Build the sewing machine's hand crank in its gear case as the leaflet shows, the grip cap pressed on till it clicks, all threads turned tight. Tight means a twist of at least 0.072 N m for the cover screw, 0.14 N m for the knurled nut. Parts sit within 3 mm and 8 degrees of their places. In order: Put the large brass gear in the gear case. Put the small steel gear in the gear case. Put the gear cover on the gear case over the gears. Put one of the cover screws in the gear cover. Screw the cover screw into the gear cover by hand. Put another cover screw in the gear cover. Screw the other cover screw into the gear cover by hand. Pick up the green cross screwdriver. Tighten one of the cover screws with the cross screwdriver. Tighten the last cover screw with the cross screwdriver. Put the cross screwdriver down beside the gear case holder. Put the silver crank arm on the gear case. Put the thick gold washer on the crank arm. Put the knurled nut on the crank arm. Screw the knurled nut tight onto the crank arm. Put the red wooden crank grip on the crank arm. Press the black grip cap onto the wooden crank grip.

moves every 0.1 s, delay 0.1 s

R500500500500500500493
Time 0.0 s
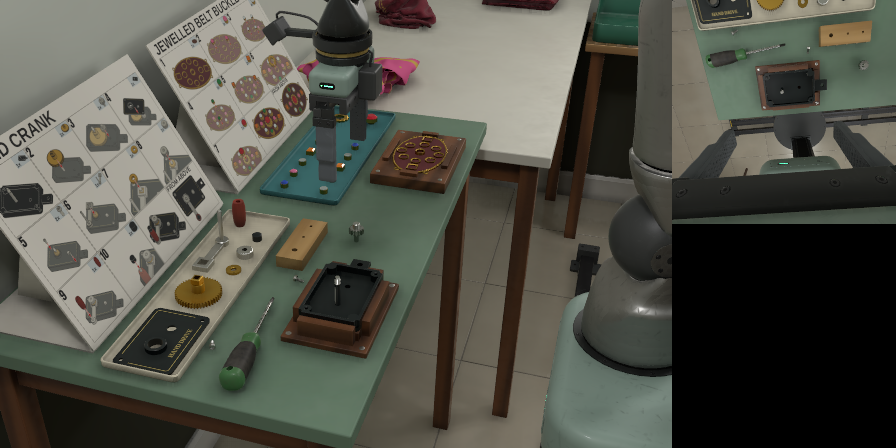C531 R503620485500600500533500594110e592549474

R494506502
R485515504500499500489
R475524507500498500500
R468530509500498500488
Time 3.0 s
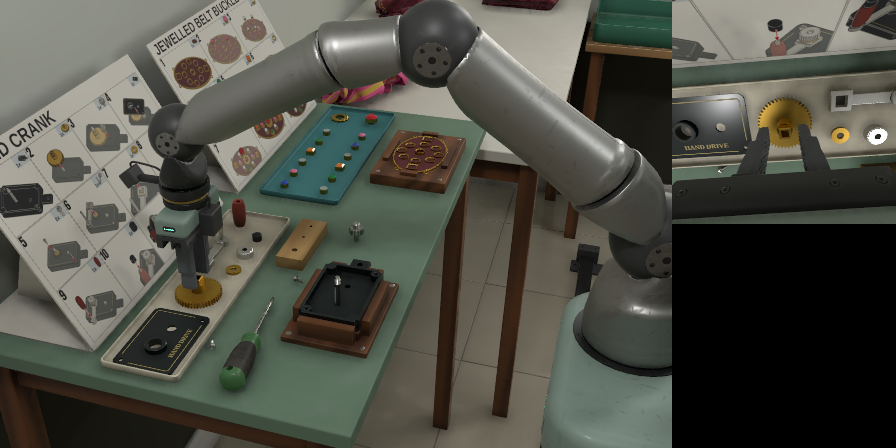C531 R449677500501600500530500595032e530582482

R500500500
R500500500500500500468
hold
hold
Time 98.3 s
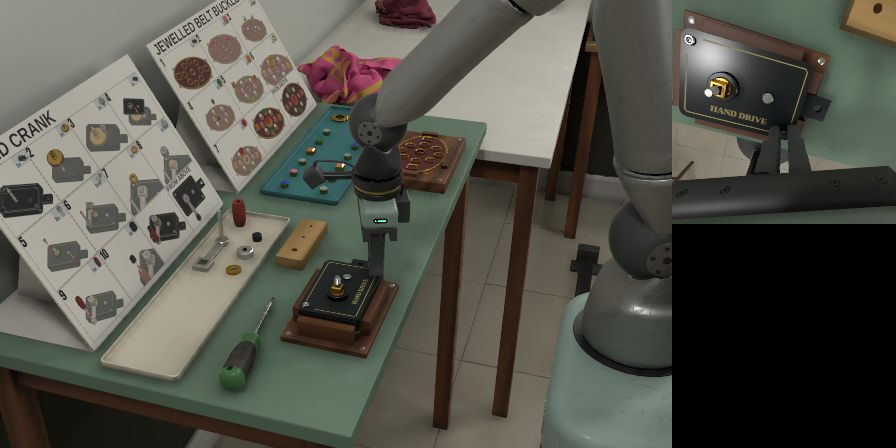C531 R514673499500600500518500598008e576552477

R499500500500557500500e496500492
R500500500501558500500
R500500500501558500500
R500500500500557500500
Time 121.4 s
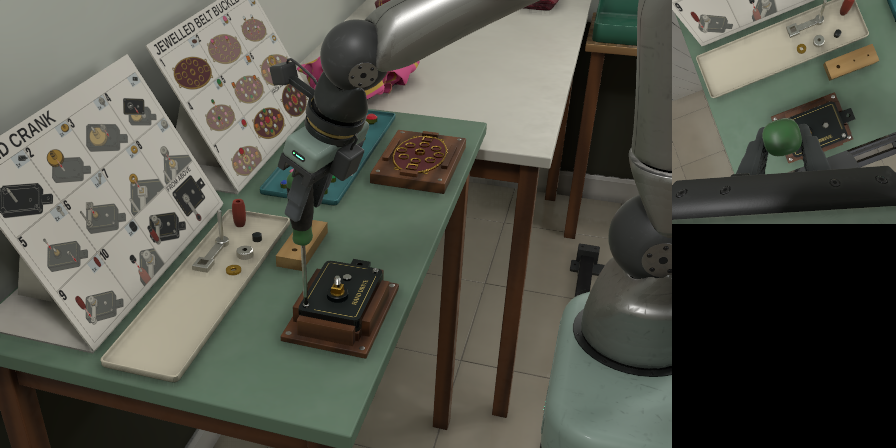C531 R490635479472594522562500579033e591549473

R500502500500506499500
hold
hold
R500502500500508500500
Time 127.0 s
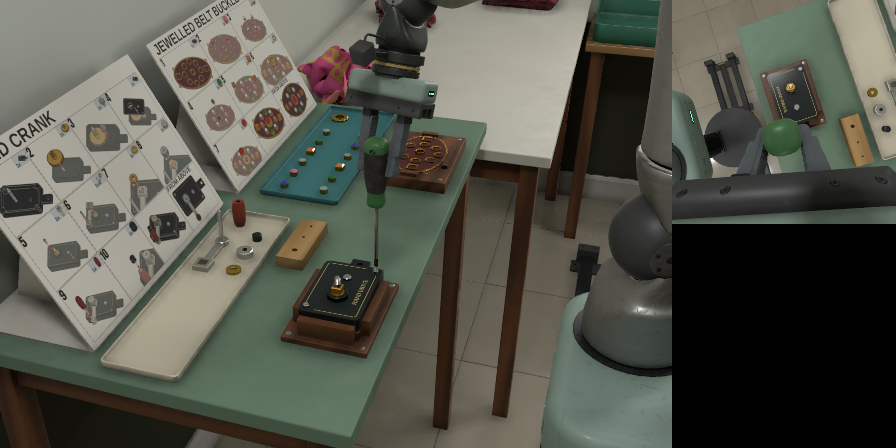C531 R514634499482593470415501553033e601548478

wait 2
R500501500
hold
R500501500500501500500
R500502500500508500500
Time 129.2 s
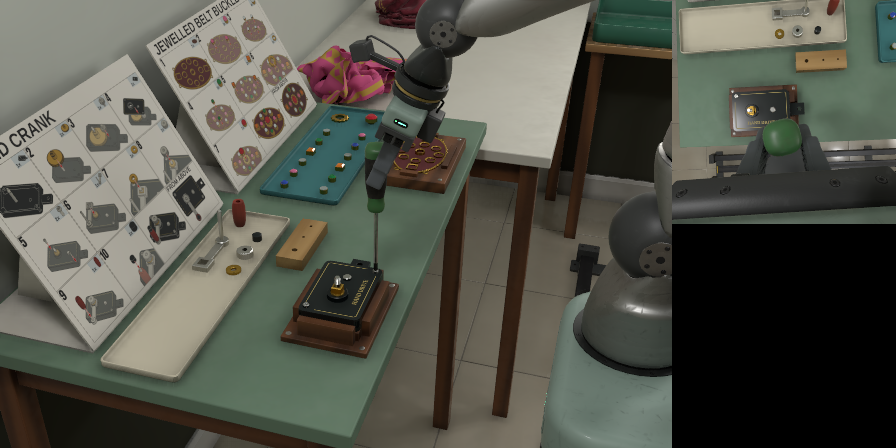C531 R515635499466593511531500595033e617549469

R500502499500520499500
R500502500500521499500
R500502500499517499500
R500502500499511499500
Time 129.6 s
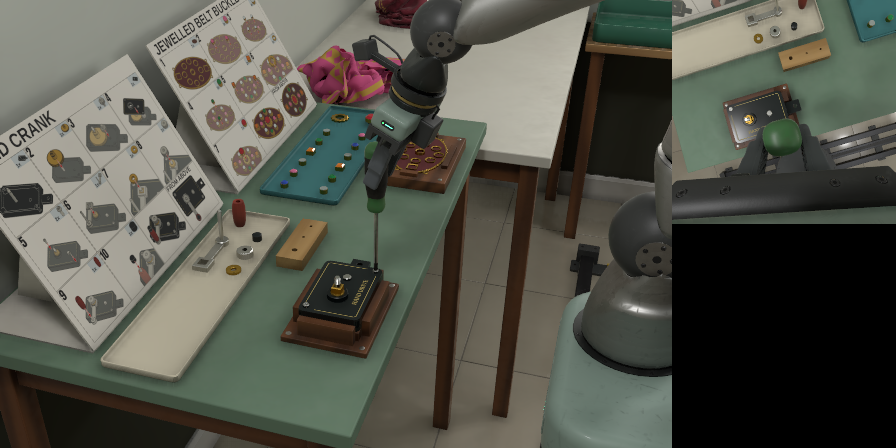C531 R515635499470593521557500582033e615549467

R500502499500505499500
R501502499500502500500
hold
R500502500
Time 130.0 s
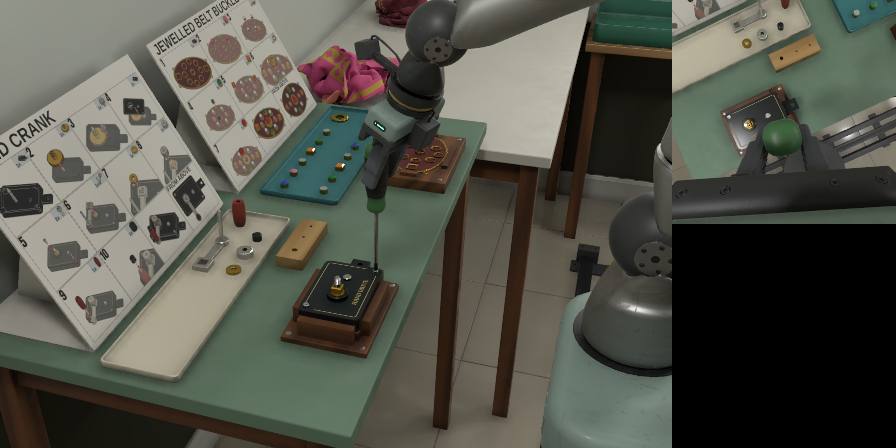C531 R515635499472593523563500578033e614549467

R500502500499501499500
R500502500499508499500
R500502499500515499500
R500502499500519499500
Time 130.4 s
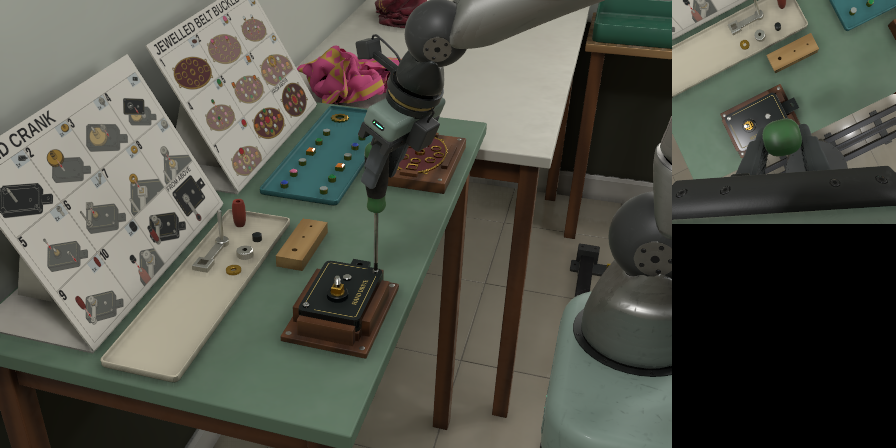C531 R515635499474593525569500572033e613549467

R500502500499520500500
R500502500499517500500
R500502500499512499500
R500502500499506500500
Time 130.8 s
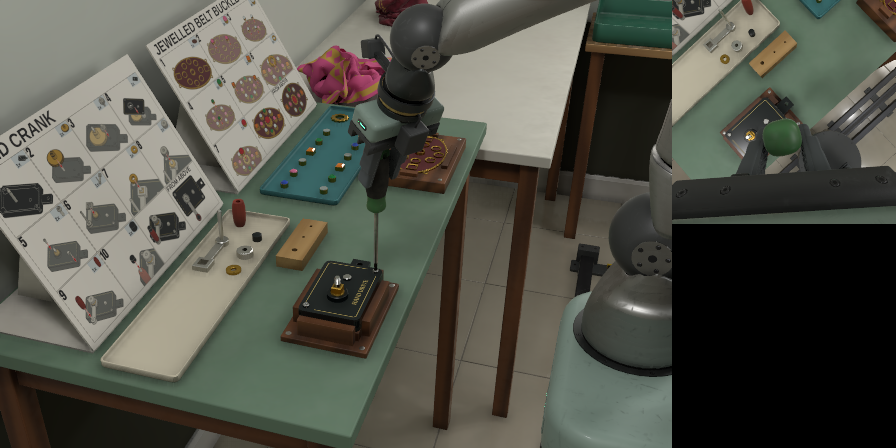C531 R514635499482593531586500552033e609548467

hold
hold
hold
R500502499500509500500
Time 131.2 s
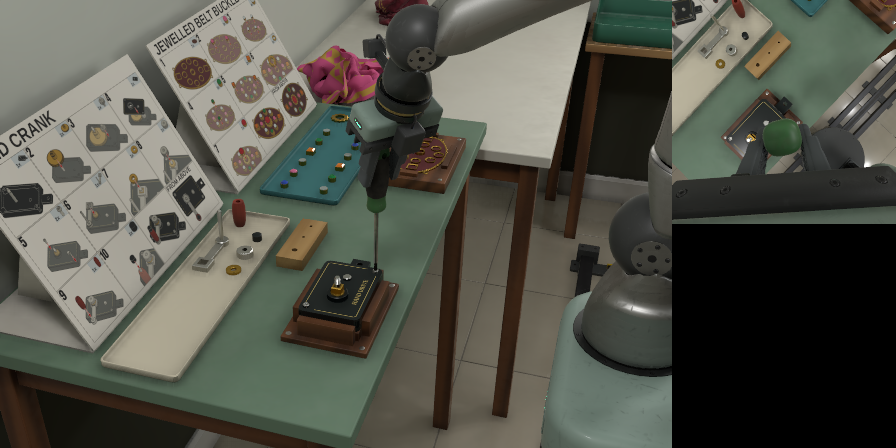C531 R515635499482593531587500549033e609548467

R500502499500517500500
R499502500499520499500
R500502500499521500500
R500502500499517500500
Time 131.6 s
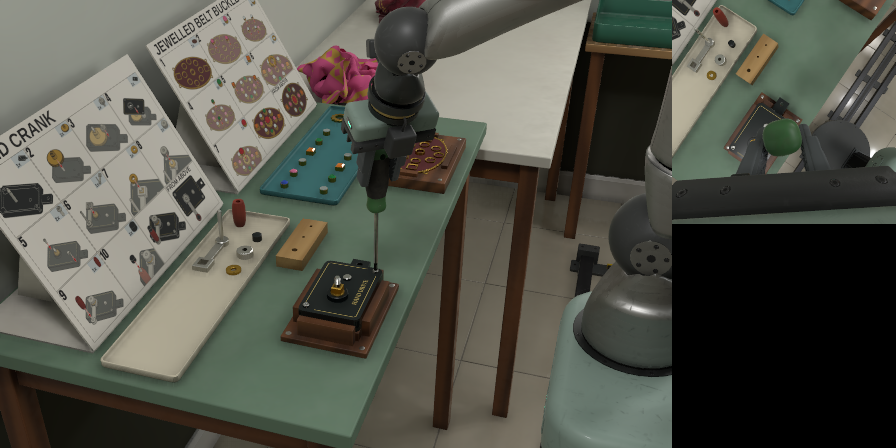C531 R514635499491593535596500527033e603548469

R500502500499512500500
R500502500499507500500
hold
hold
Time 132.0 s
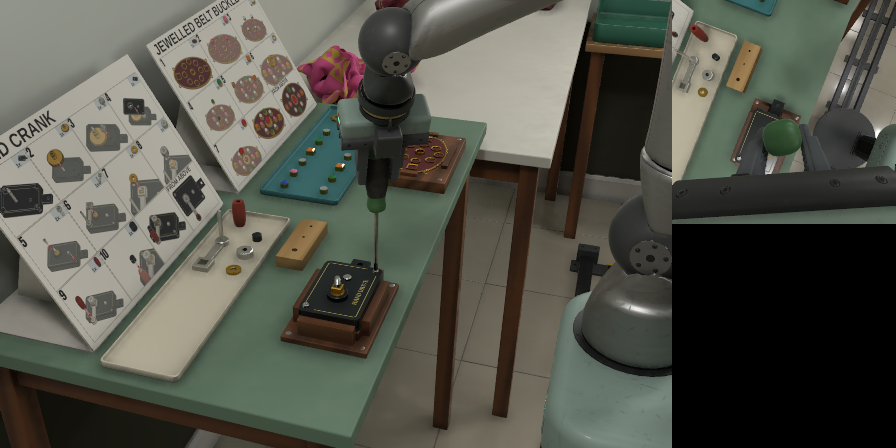C531 R514635499496593536599500513033e601548470

R500502500499497500500
R500502499499492500500
R500501499500492500500
R500501499500494500500
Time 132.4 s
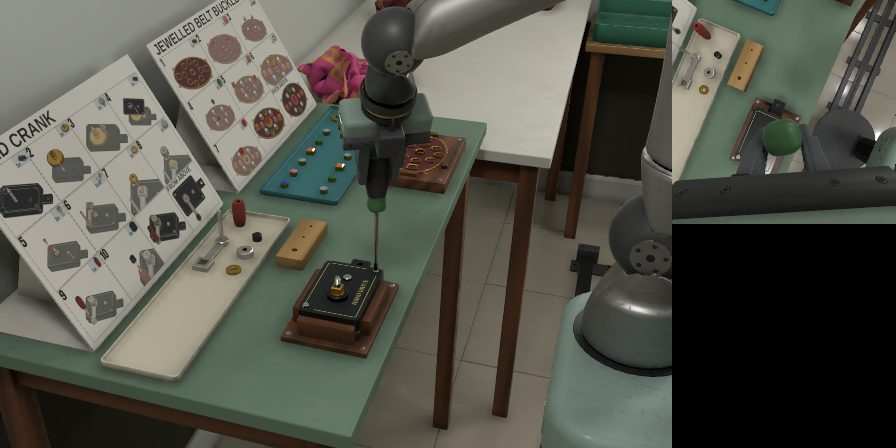C531 R514635499493593535598500520033e603548469

R500501500499496500500
R500499500
R498489501499498499500
R495478503497495499500
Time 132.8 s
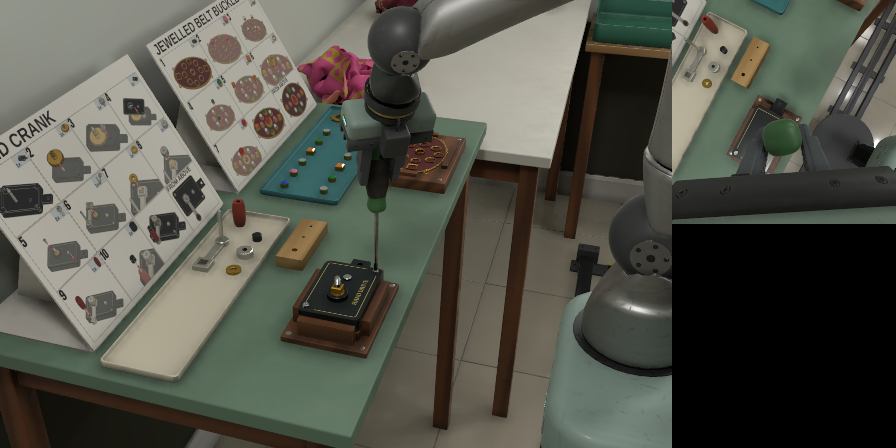C531 R514634499491593535597500525033e604548469

R486482510490483496500
R473493518484470492500
R458504519482462488500
R449511514482457485500
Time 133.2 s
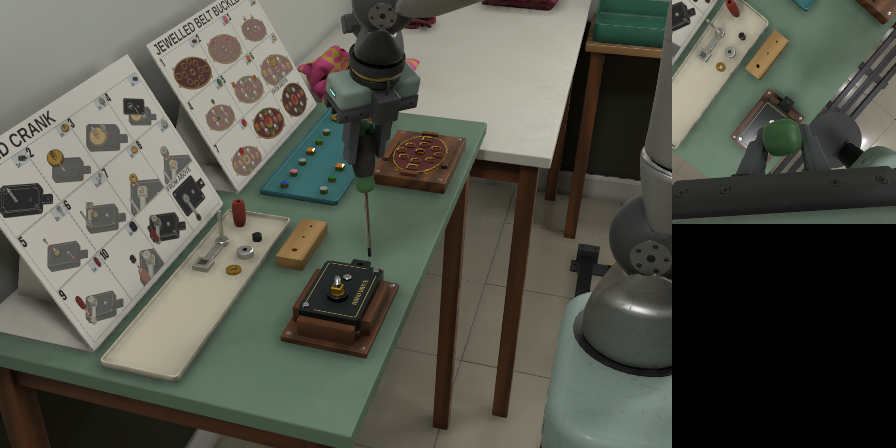C531 R505628504492599514583499555033e591549477

R445516504484457482500
R444518495487458481500
R447520485491459480500e412547517
R451522475495460478500e414556496
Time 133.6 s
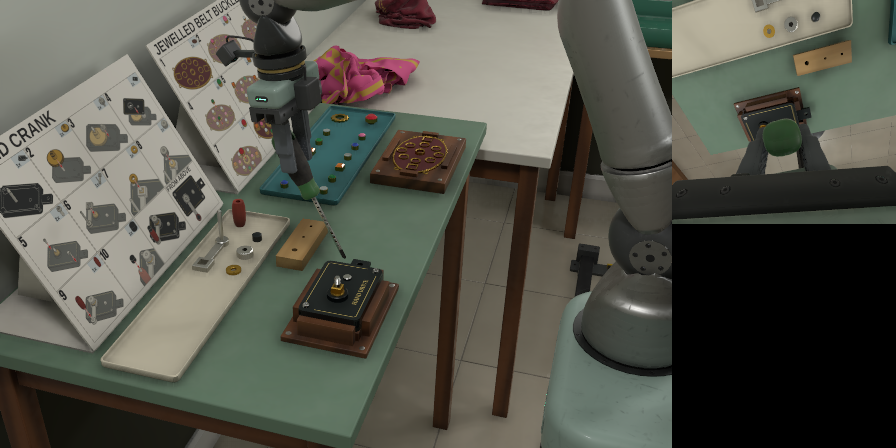C531 R481635505520598494532500595033e552564491

R456525464499459477500e420564480
R462529456503457476500
R472531451507456477500
R484531449511457479500e466550434
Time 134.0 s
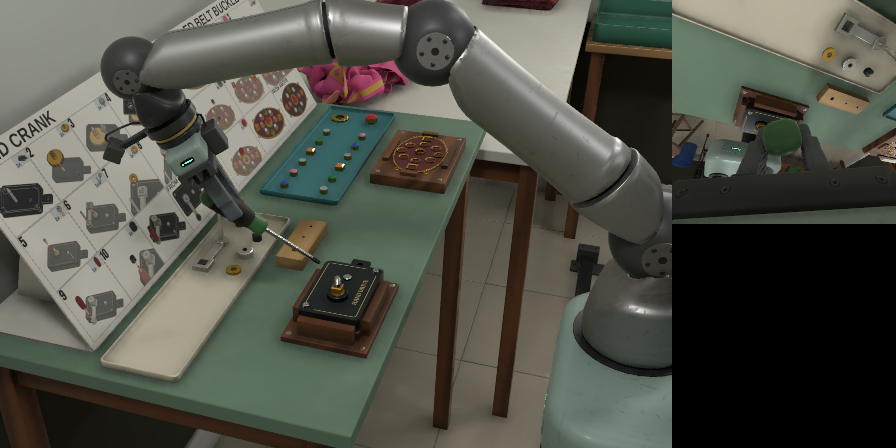C531 R463647488551584517468500595033e521594477

R495531450514458480500e489531425
R506532452518456482500
R514532460520458486500
R517529471517465491500
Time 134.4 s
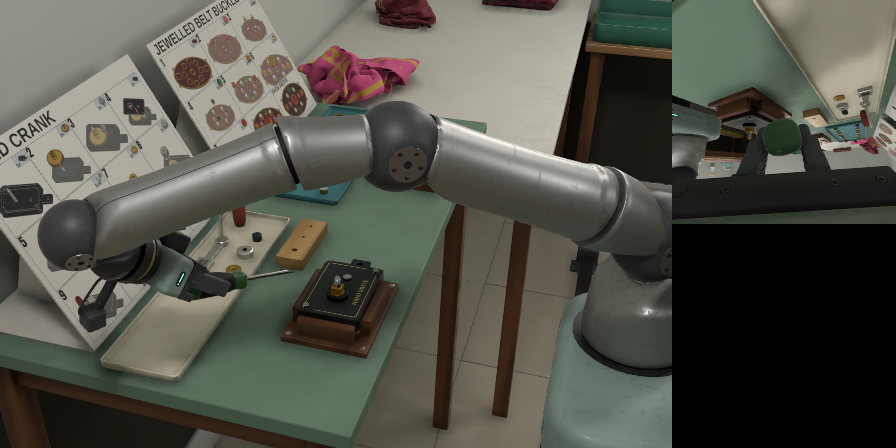C531 R462662467545558568416501555033e521601448

R515525483512475495500
R511520492508485498500
R506516496504492499500
R503515498502496499500
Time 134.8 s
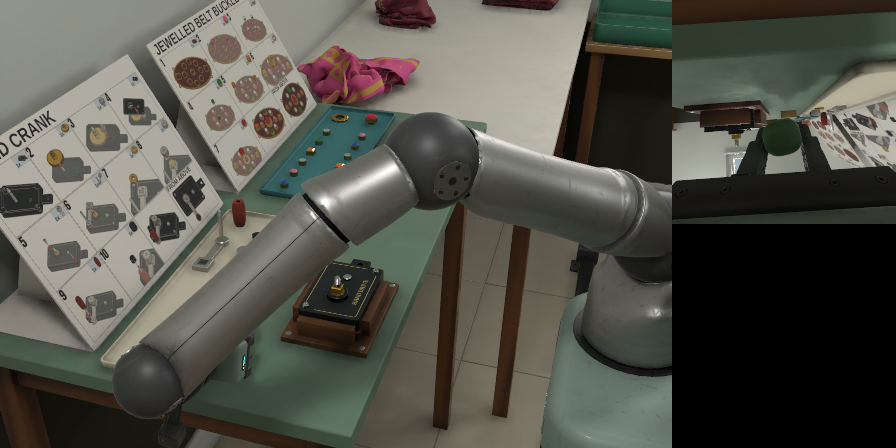C531 R468673461522542588403500525033e525599439

R502515498501498499500
R501515499501499500500
R500512500
R500507500
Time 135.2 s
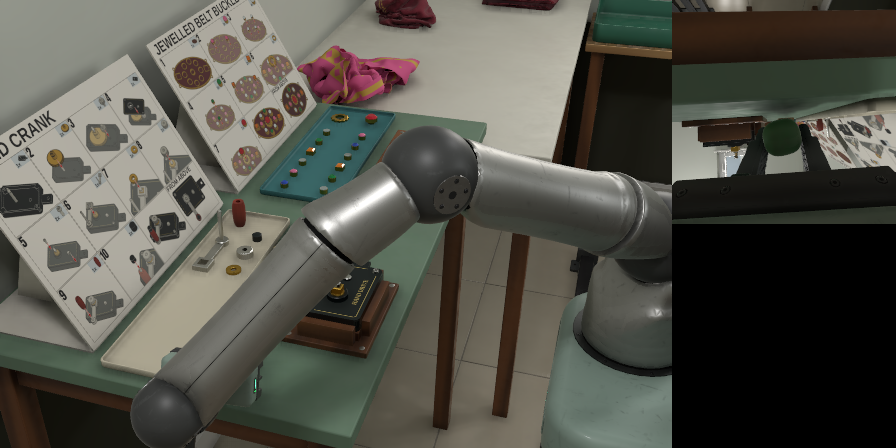C531 R469679460520541589402500522033e524602437

hold
hold
R500499500500500500518
hold
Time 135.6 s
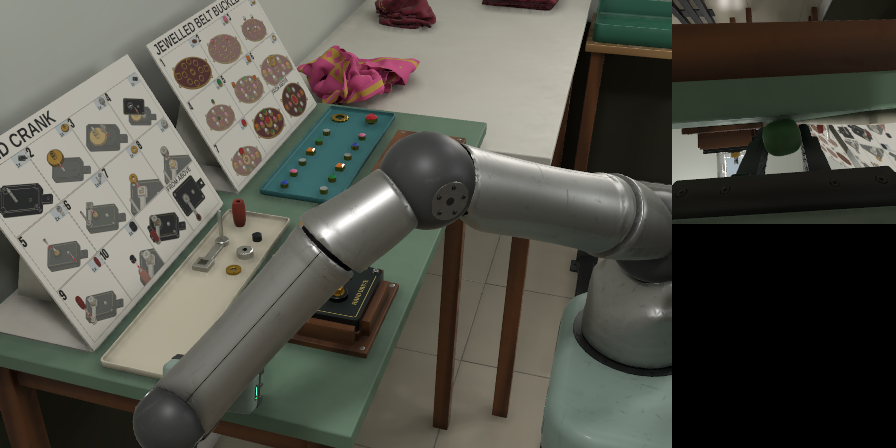C531 R469680460520541589402500522034e524603437

hold
hold
hold
hold
R500488500
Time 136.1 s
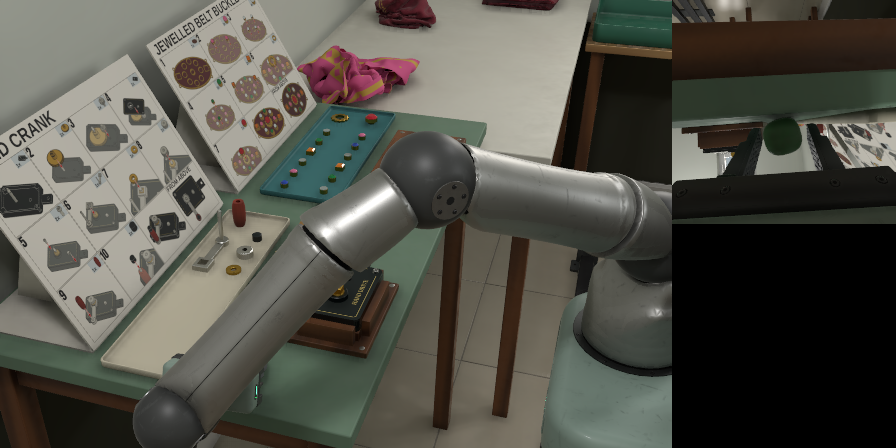C531 R469680460520541589402500521051e524603437

R500476502499500500500
R499472506496500501500
R496475512494500501496
R493483521489501502500
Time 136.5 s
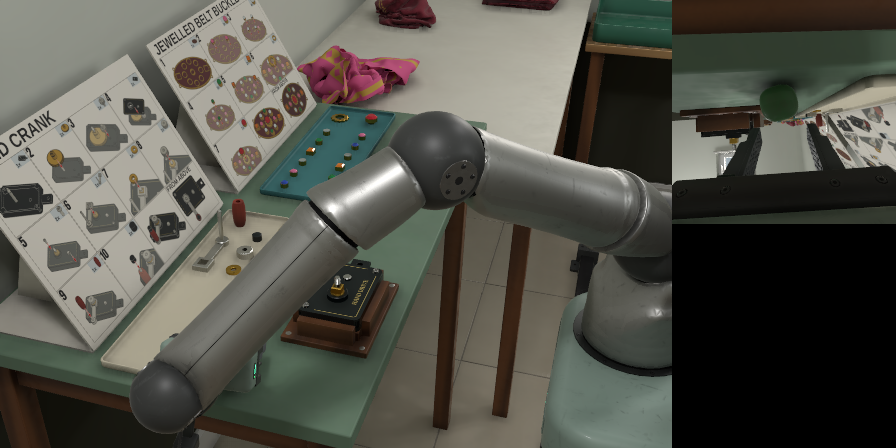C531 R468670462519545587402500521051e527594441

R491493529485502504500
R489502537481502505500
R487508540478501505495
R486510542477502506500
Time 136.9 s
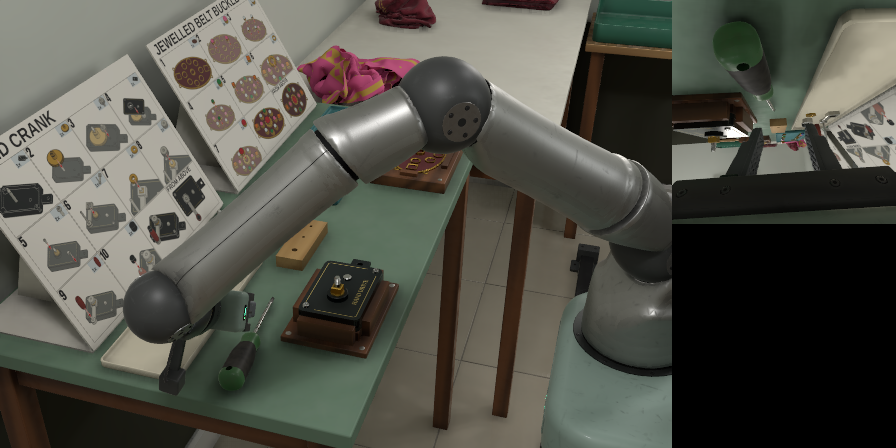C531 R464668476518566573403500524041e529584457

R486511542477502506497
R486510542477502506500
R485510541476502507497
R485509541476502507500
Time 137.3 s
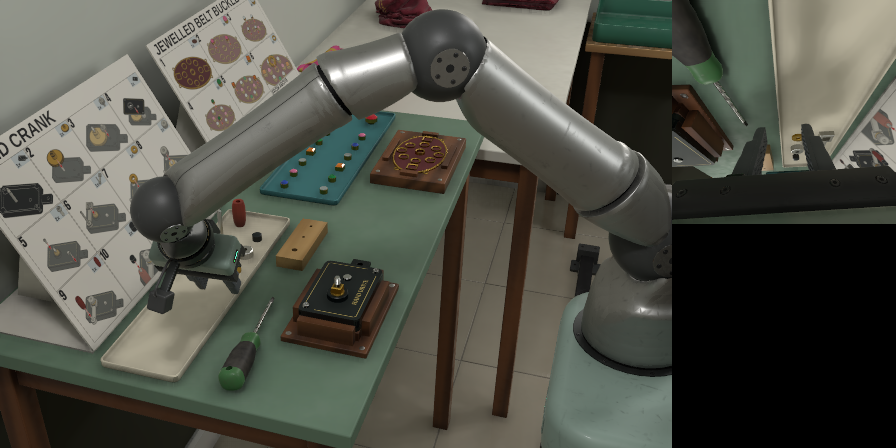C531 R457673495513589545404501527035e531581478

R485508541477502507500
R486507538479502507500
R488507534481501506497
R491505526485501505500
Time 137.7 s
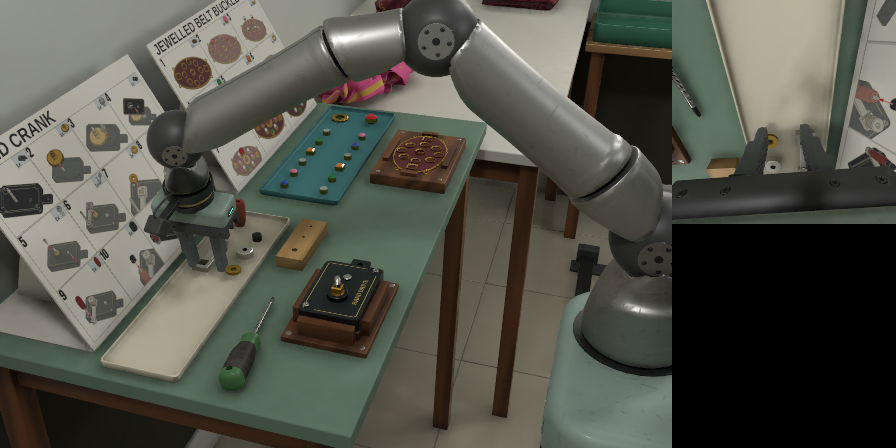C531 R451677512504599512404500530032e532585499

R494504517490501503500
R497501507
R499501502499500501500
hold
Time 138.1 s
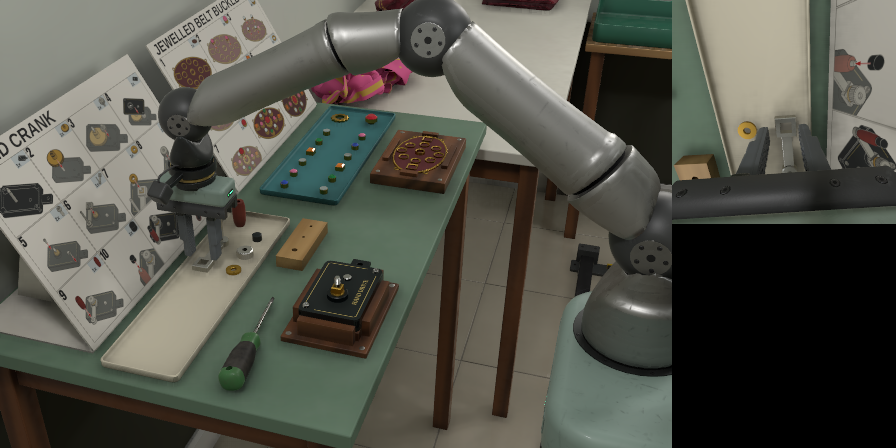C531 R449678519501600500405501530033e532587505

hold
R500506499
R500512500
R500513500
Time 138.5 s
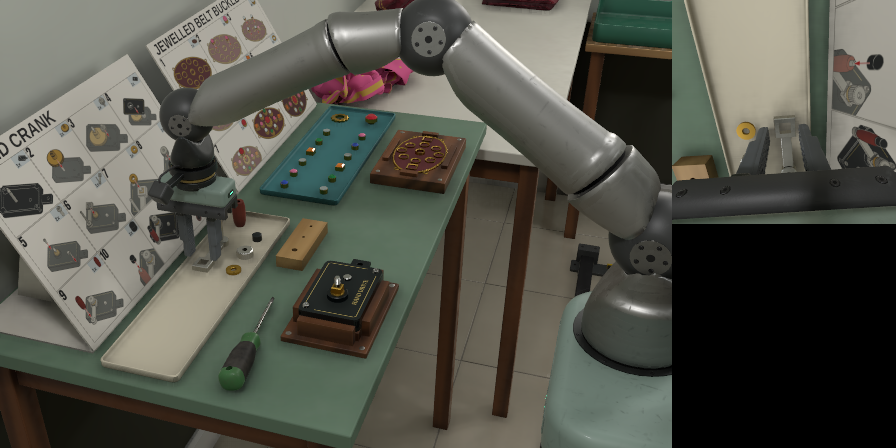C531 R449680519500600500405500530033e531588505

R500510500
hold
R500502500
R500500500500500500468
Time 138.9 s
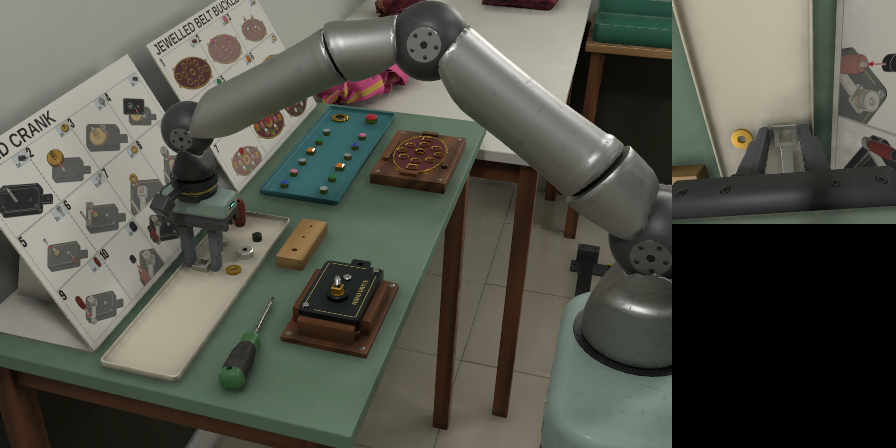C531 R449683519500600500405500530033e531589505

hold
hold
hold
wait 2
R503489498500503500500
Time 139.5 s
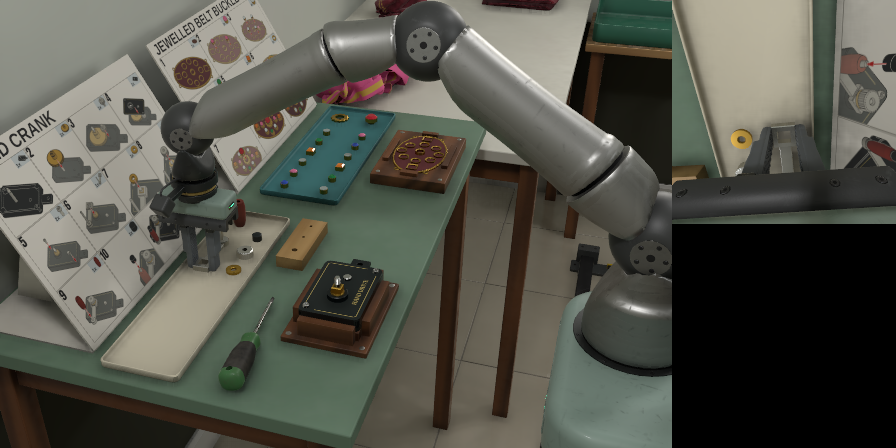C531 R449683519500600500405500530025e531589505

R508478494500507500500
R521477486500518500500
R533481478500529499500
R539482474500534499500
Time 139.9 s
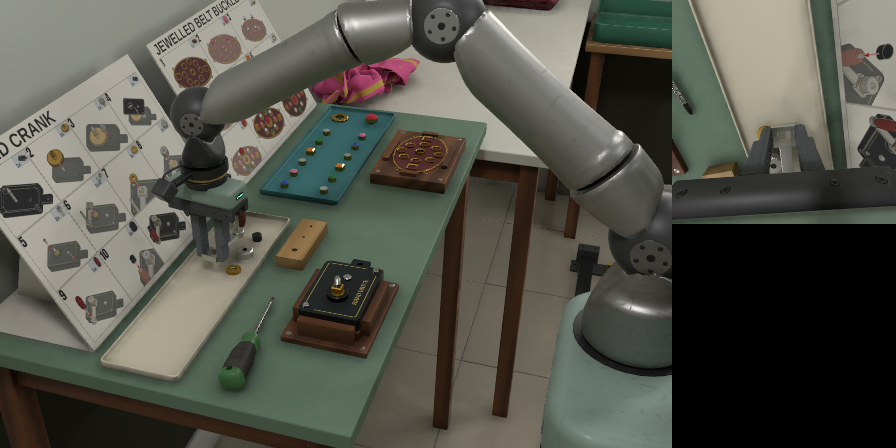C531 R457674513500600500416500555025e539578500

R539483473500535500500
R540483473500535499500
R540483473500535499500
R540484474500535499500
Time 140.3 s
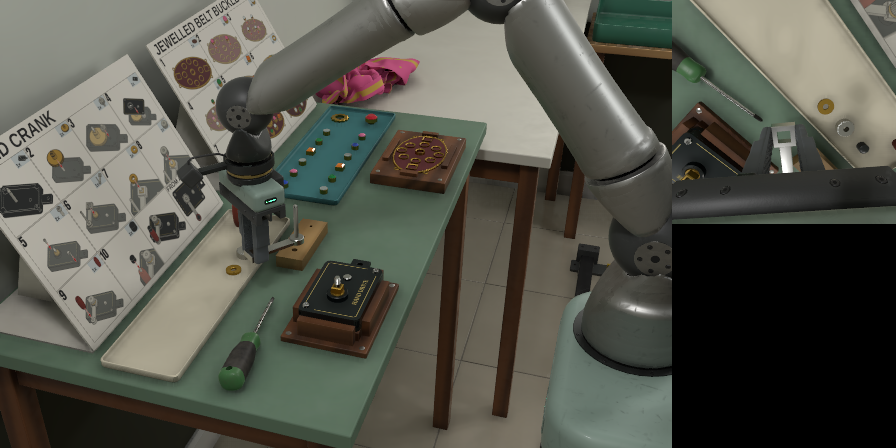C531 R475667501500600500457500590025e553563489

R540484473500535499500
R540483473500535499500
R539484474500534499500
R533491478500529500500
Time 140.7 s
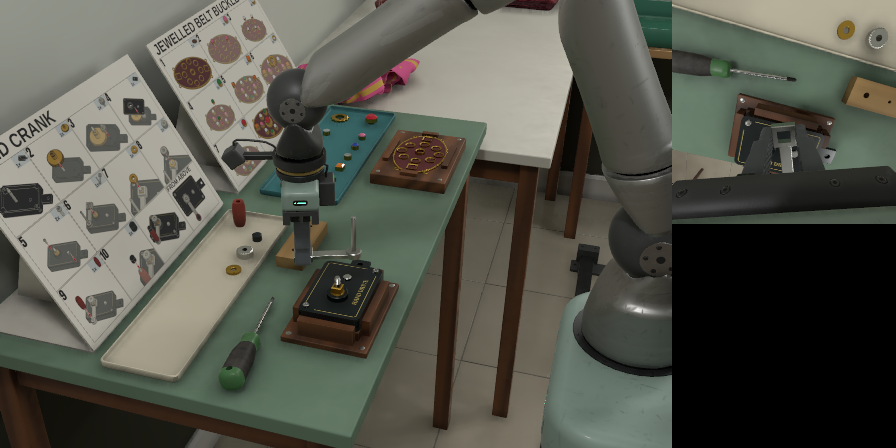C531 R493660489500600500510500599025e570554479

R526500482500523499500
R515508490500513499500
R505512497
R500508499
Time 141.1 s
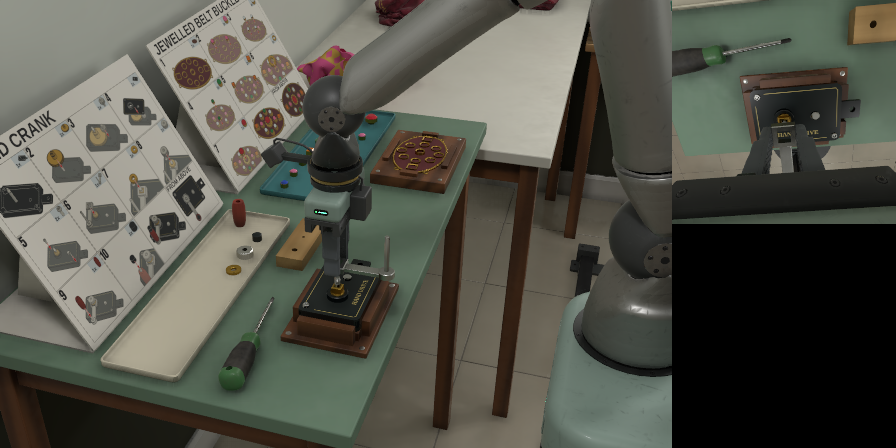C531 R500662484500600500532500595025e575552477

hold
hold
hold
R500508501499500500500
R500515501
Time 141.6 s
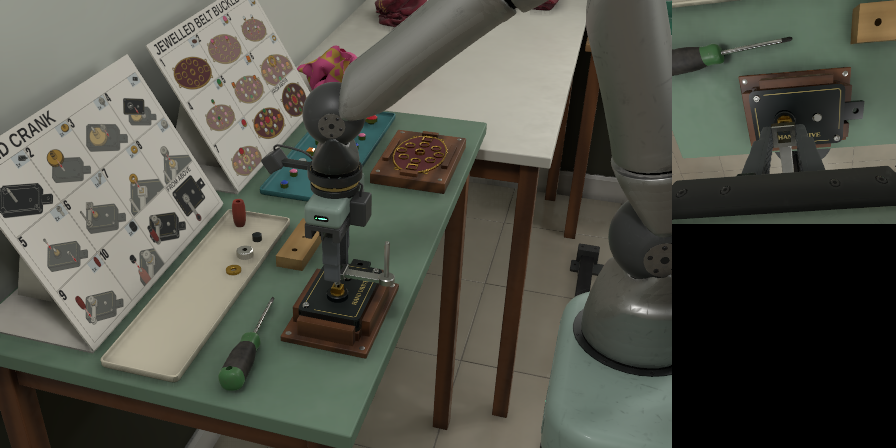C531 R500663484500600500531500595025e573553477

R500514500
R500509500
R500505500
R500502500
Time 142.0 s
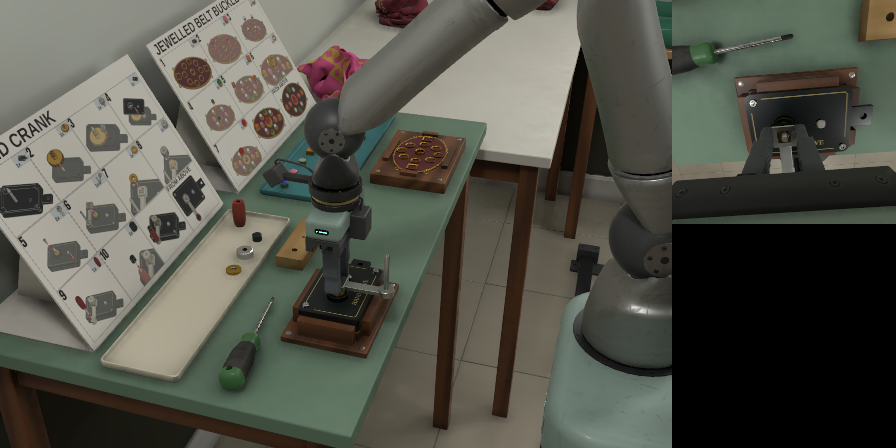C531 R500669484500600500532500595025e571554478

hold
hold
R500502500
R500504500
R500504500
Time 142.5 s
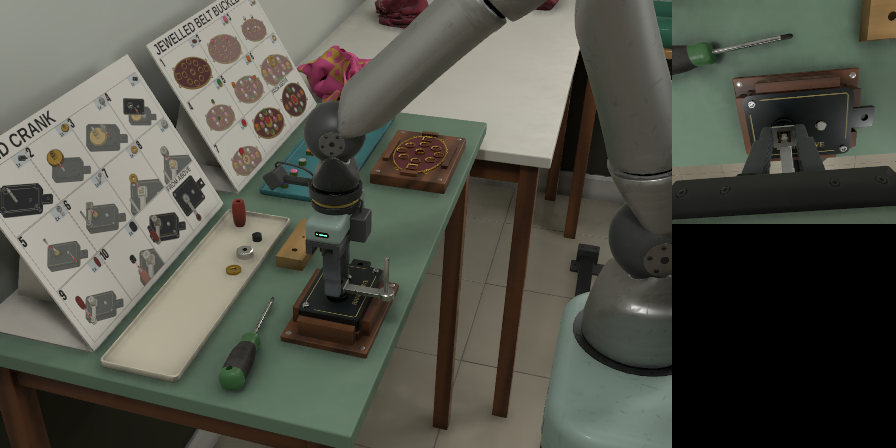C531 R500670484500600500532500595025e570554478

hold
hold
R500500500500500500513
hold
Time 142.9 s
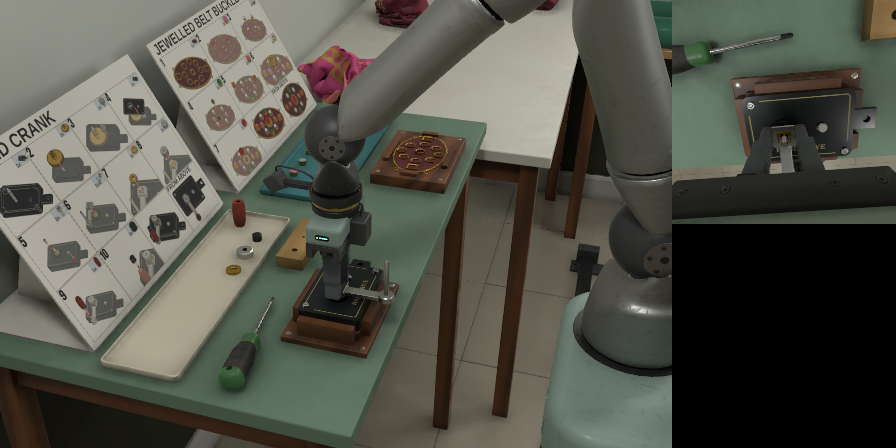C531 R500671484500600500532500595028e570554478

hold
hold
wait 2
R499487500
R497476502
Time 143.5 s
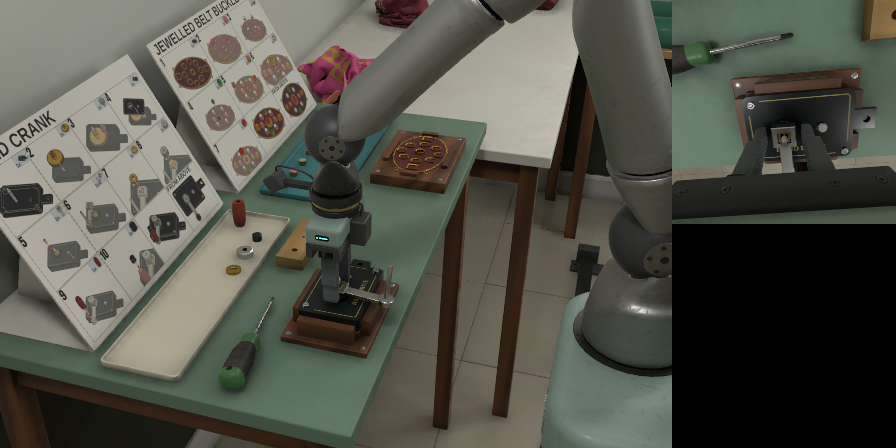C531 R500668484500600500532500595038e571553478

R492477507
R483486514500498500500
R474500521500497500500
R467512526500497500497
